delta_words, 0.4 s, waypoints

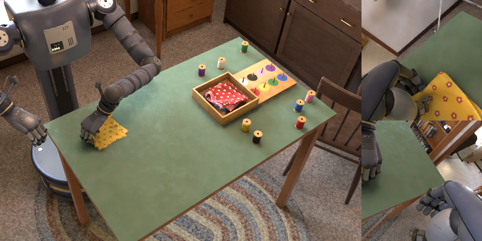R -461 1138 901, 8 100 -3, 94 -9 -32, 29, tips 15 25 124, 21 69 125, 4 69 125, -13 70 121, -27 72 110. L -300 1296 1041, 0 100 0, 83 0 56, 8, tips 16 -41 120, 21 -62 123, 4 -67 124, -12 -67 122, -27 -69 109. Base. Camera 1310, 3 75 66, 100 -4 0

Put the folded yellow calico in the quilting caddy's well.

R right 1 down 1 near 1 tipaway 0 close 1t500500500i500501499m500500500r500500500l500500500 L right 2 away 2 tipaway 0 close 8t501486495i499510498m500509499r500507500l500507500 B500500500
